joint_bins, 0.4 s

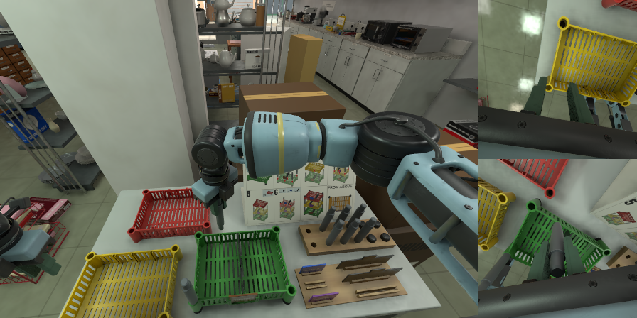R joints 110 10 -99 86 92 -81 32, 481 3 214, 0 0 -100, 68 -73 0, 21. L joints 99 79 -91 119 -96 82 -141, 379 397 194, -1 0 -100, -3 -100 0, 32. Torso joints 466. Base. Head -7 40. Camera 159 -11 654, 76 -10 -64, -13 -99 0

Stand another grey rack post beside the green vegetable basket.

119 91 129 89 124 128 129 0 128 128 128 128 128 128 129 74 128 128 128 128 128 128
